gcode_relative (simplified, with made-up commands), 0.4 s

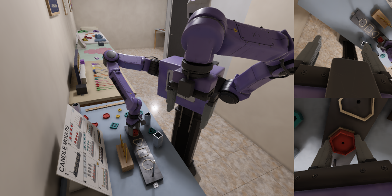R 351 -161 40, 1 -1 -100, 100 5 0, 50. L 505 216 469, 0 0 -100, 0 -100 0, 94. Base. Camera 826 343 718, -65 -55 -52, -66 75 3

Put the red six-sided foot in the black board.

T1 G91 G1 X0.0 Y0.0 Z0.0 A0.0 B0.0 C0.0 S60.5
